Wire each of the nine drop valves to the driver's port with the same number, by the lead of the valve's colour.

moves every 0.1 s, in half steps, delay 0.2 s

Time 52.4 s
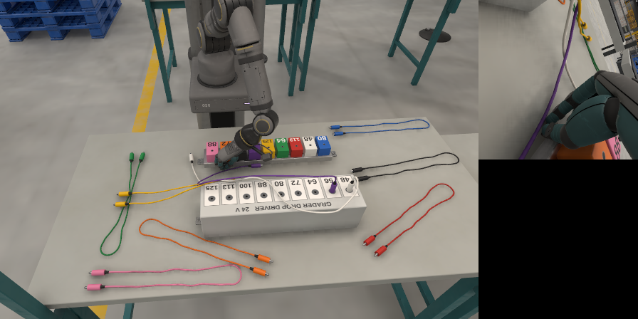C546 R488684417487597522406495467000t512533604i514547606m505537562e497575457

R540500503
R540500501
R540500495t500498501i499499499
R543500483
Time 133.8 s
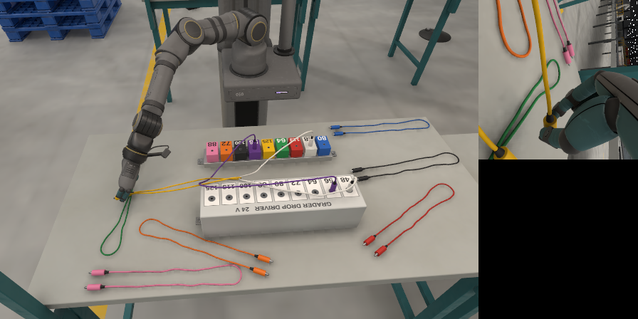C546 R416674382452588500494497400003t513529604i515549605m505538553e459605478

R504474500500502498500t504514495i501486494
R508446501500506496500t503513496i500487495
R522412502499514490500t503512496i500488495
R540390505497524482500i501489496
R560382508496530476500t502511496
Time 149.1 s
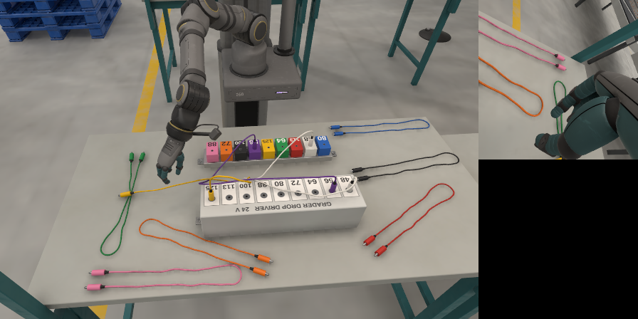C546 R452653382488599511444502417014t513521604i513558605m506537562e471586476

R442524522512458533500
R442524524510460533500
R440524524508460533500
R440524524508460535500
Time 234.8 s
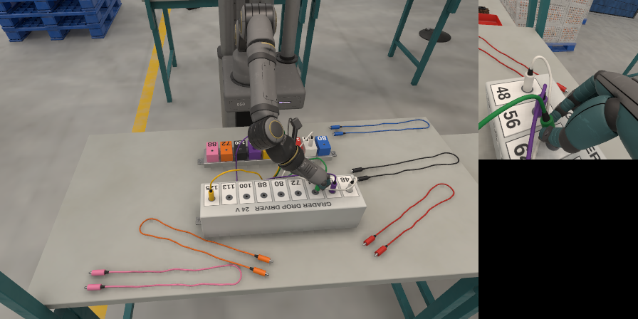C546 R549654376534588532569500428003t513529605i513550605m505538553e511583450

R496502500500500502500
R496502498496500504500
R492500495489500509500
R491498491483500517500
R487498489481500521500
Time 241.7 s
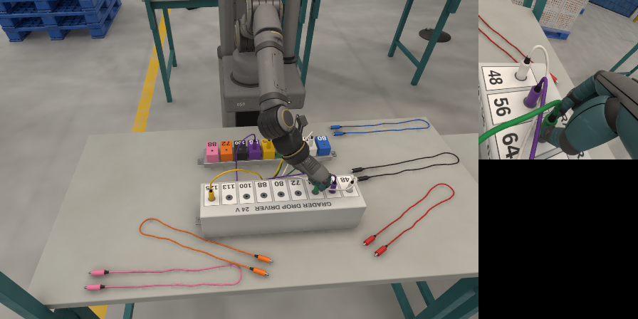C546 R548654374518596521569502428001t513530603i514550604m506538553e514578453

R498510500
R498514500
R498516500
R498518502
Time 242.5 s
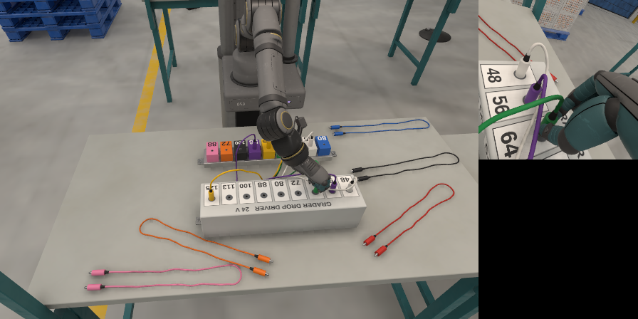C546 R547655374519596520569502428000t516531603i513550604m506537553e514579452

hold
hold
R500508502t500518493i504481492
R500502502t500506498i501493498
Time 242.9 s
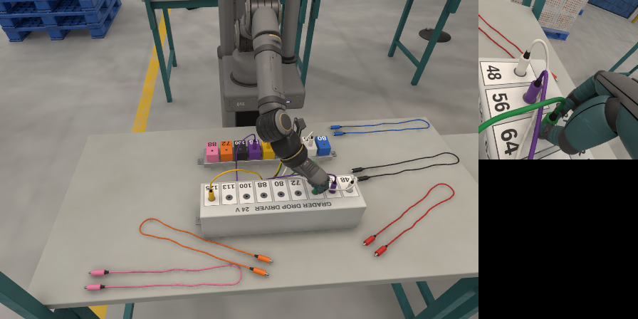C546 R547656374519596520569501428001t515531603i513550604m506537553e513579452

R500500502t500499500i500501500
R498498502
R496484498t500499500i500502500
R492460493i500500499
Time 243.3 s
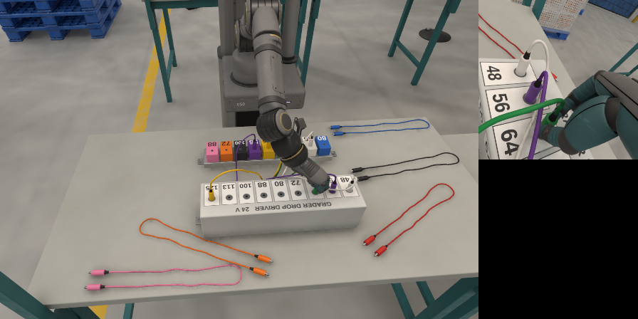C546 R547656374519596520569502428003t515529603i513551604m506537553e514579452

R491424489t500497500i500503500
R489396487t500496500
R491390489t499495500m500499503
R492406495t499495501i500502501m500499506
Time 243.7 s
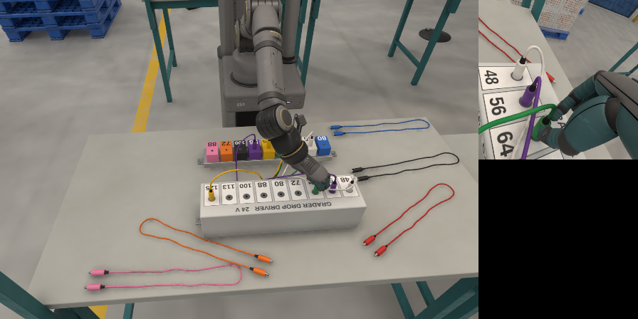C546 R546649373518596521569502428006t515527604i513554604m506537553e513577454

R494438500t498496501i500502501m500499506
R498466500m499500505
Ri500501500m499500504
Rm500500502
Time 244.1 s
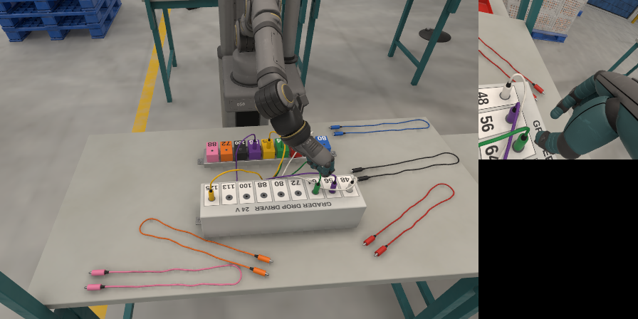C546 R545636372518596521569502428013t514521604i513557605m506536559e513574456

Rm500500502
hold
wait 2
B499499500
hold
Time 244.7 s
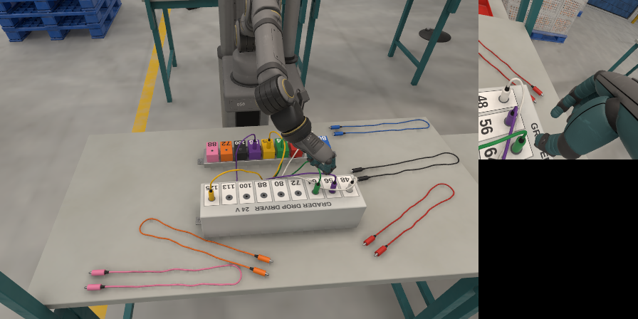C546 R545635372518596521569502428014t513521605i513558605m505536562e513574456

hold
hold
hold
R472498498498508500500t500505500i500495500
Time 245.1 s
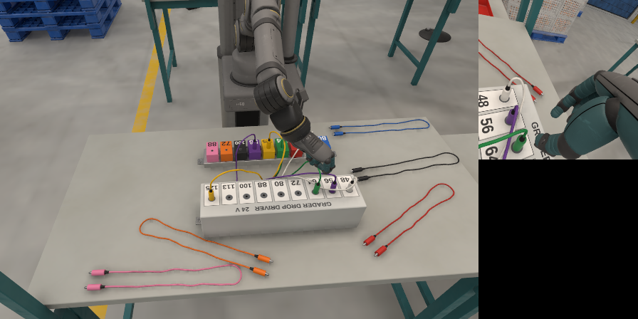C546 R545635372518596521569502428014t513521605i513558605m505536562e513574456

R444498496496518502500
R406498493496530504500t500505500i500495500
R380500492494540506500t499505500i500495500
R364500491494546506500t499504500i500495500
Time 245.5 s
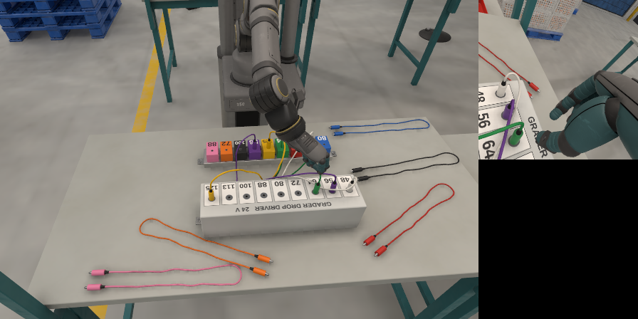C546 R541635372519596519566502425008t513524605i513554605m505536562e512573457

R356498490493548508500t499505500i500495500
R354498490493548508500t500502500i500498500
R354498490493548510500t501508497i501492497m500500499
R354500490493548510500t500502500i500498500m500501500
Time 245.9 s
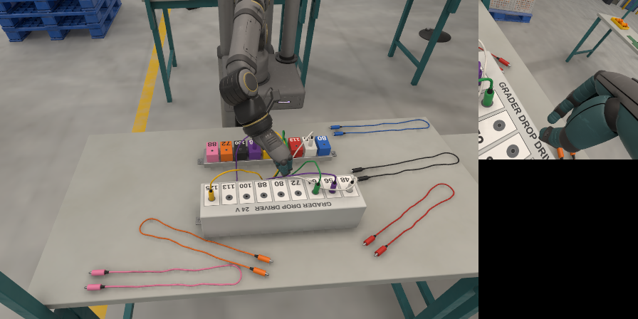C546 R518635370519598510543501410000t512530605i513548606m505536562e506568462

R354500490495548510500t501507498i501493498
R354500490495548510500t502515494i503486494m500500498
R356502490495548510500t500499501i500502501m500500501
R356506490495550510500m500500501
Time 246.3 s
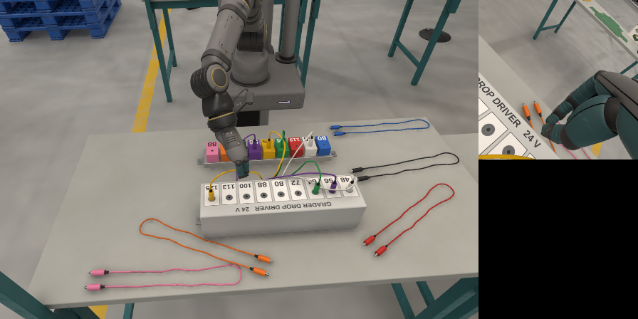C546 R495635368516599503519499402000t513535603i514543604m505537562e503566463

R356514490497550510500
R358522490497548510500e486526475
R360534488499548510500
R366548489499548512500
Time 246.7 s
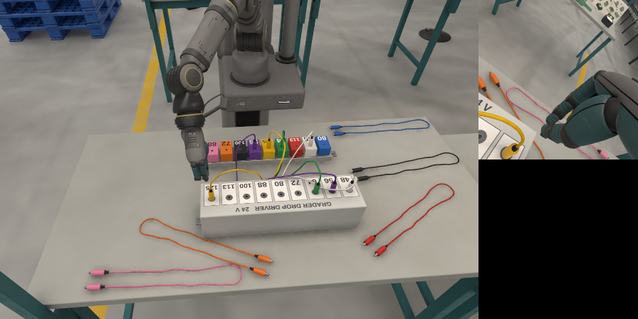C546 R473636367511599497493498400000t513532605i514547606m505537562e499569462

R374562489499548512500
R384578490499550512500
R394594491499550512500
R406606491501550510500
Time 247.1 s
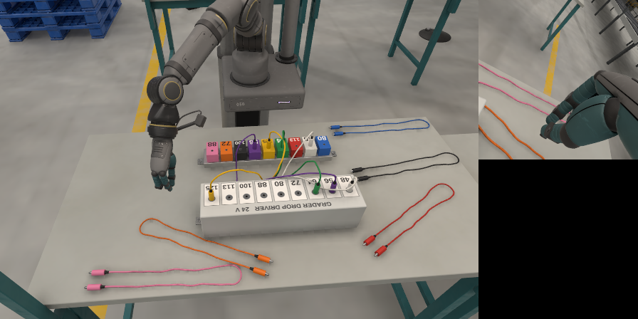C546 R453645365505600495468497405000t513532605i514547606m505537562e497576455

R420612492501546510500
R442604496501536508500
R462588497502524506500
R480558499
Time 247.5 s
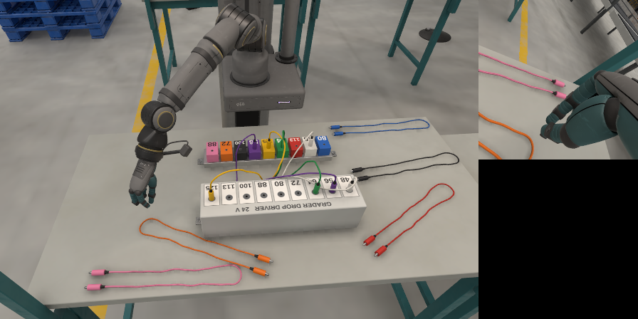C546 R439661364499600496446496416000t513532605i514547606m505537562e496588448

R490532499500506502500
hold
R500504500
hold
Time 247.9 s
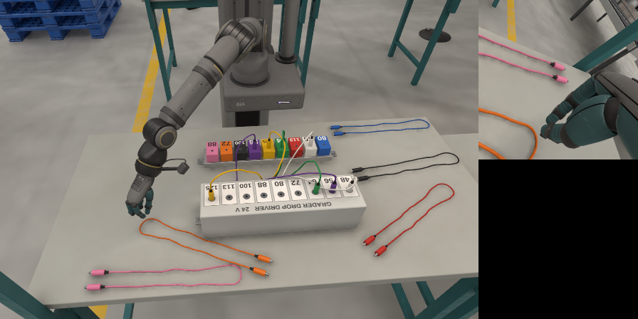C546 R437669364497600496441495419000t513532605i514547606m505537562e496594446

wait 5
R502500500
hold
hold
hold
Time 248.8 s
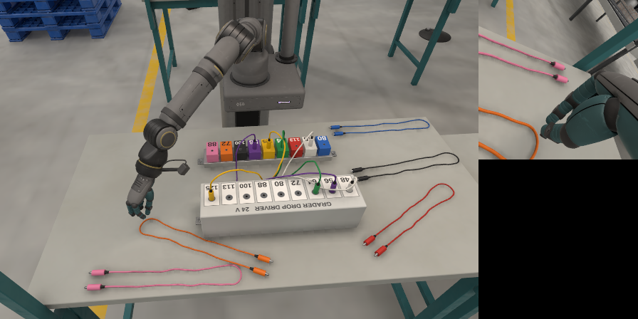C546 R437669363497600496441495419000t513532605i514547606m505537562e496594446

hold
R500528502
R500556502
R498576500
R498574500
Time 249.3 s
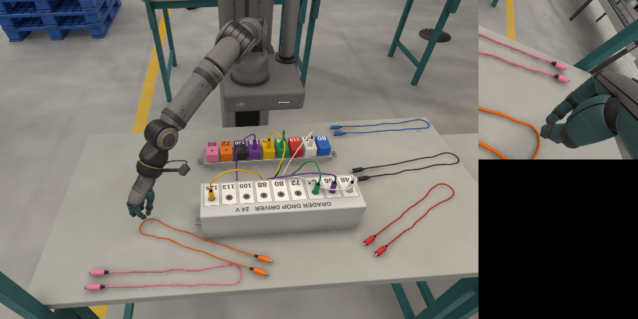C546 R437672364497600496441495419000t513532605i514547606m505537562e496595445

R500560500
R498544502
R490526503
R477512506
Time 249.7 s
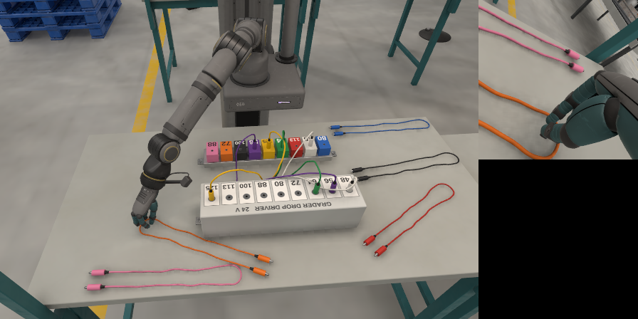C546 R437682364497600496441495419000t513532605i514547606m505537562e494600444

R467504512
R461502515
R455502519
R444500522t499499500
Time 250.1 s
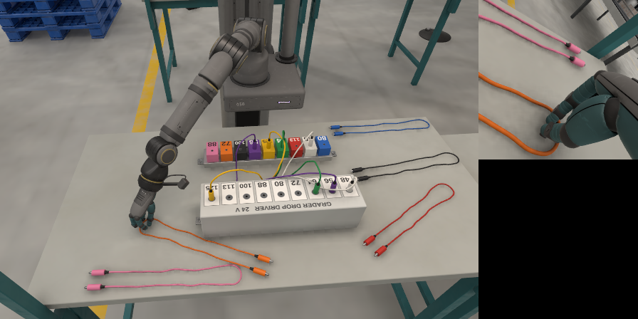C546 R433684365497600496441495419000t514533605i514547606m505537562e490602445

R428500527
R416500532
R403500535t498499500
R401500537
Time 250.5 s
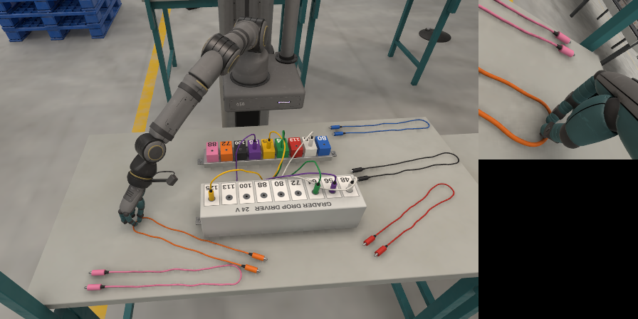C546 R423684369497600496441495419000t513532605i514547606m505537562e484603447

R399502541
R403500545
R408500554
R415500564
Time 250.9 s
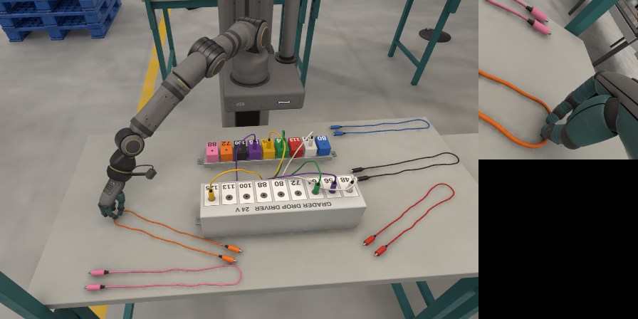C546 R410684374497600496441495419000t512532604i514547606m505537562e476607450

R425500575e460492531
R434500584e462476533
R447500593
R459500597
